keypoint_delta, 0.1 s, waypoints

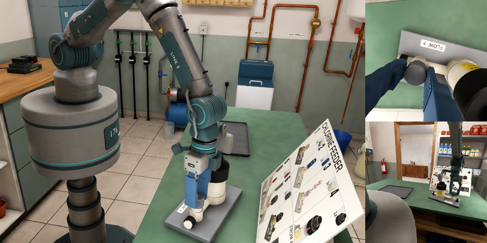R 62 505 659, -1 100 0, 54 0 84, 37. Camera 1386, 1 40 92, 100 -3 0

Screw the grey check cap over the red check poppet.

R502500496497500514512499485
